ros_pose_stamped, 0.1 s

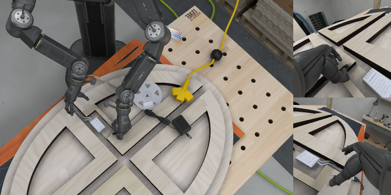R 615 22 105, 24 28 -93, 75 -66 0, 81, tips 12 -10 103, 20 89 104, 5 87 106, -8 34 55, -18 32 50. L 717 190 63, 22 -38 -90, -89 -45 -3, 14, tips 14 -21 91, 14 -58 91, 5 -36 62, -8 -34 56, -18 -33 51. Camera 1195 257 1643, -39 4 -92, -5 100 6
right_pose: {position: {x: 0.6148, y: 0.0215, z: 0.1048}, orientation: {x: -0.895, y: -0.404, z: -0.173, w: 0.079}}
right_gripper: {position: 0.0806}
right_thumb: {thumb_x: 0.0124, thumb_y: -0.0099, thumb_z: 0.1031}
right_index: {index_x: 0.0200, index_y: 0.0892, index_z: 0.1043}
right_middle: {middle_x: 0.0049, middle_y: 0.0874, middle_z: 0.1055}
right_ring: {ring_x: -0.0084, ring_y: 0.0338, ring_z: 0.0553}
right_little: {little_x: -0.0178, little_y: 0.0323, little_z: 0.0497}
left_pose: {position: {x: 0.7166, y: 0.1902, z: 0.0625}, orientation: {x: 0.829, y: -0.512, z: 0.199, w: 0.106}}
left_gripper: {position: 0.0136}
left_thumb: {thumb_x: 0.0140, thumb_y: -0.0210, thumb_z: 0.0907}
left_index: {index_x: 0.0141, index_y: -0.0581, index_z: 0.0914}
left_middle: {middle_x: 0.0054, middle_y: -0.0364, middle_z: 0.0624}
left_ring: {ring_x: -0.0080, ring_y: -0.0340, ring_z: 0.0557}
left_little: {little_x: -0.0181, little_y: -0.0328, little_z: 0.0506}

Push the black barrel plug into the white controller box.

right_thumb: {thumb_x: 0.0124, thumb_y: -0.0103, thumb_z: 0.1030}
right_index: {index_x: 0.0203, index_y: 0.0896, index_z: 0.1041}
right_middle: {middle_x: 0.0056, middle_y: 0.0890, middle_z: 0.1055}
right_ring: {ring_x: -0.0084, ring_y: 0.0332, ring_z: 0.0546}
right_little: {little_x: -0.0173, little_y: 0.0324, little_z: 0.0491}
left_gripper: {position: 0.0139}
left_thumb: {thumb_x: 0.0138, thumb_y: -0.0214, thumb_z: 0.0906}
left_index: {index_x: 0.0136, index_y: -0.0581, index_z: 0.0913}
left_middle: {middle_x: 0.0056, middle_y: -0.0364, middle_z: 0.0616}
left_ring: {ring_x: -0.0080, ring_y: -0.0340, ring_z: 0.0558}
left_little: {little_x: -0.0180, little_y: -0.0329, little_z: 0.0507}
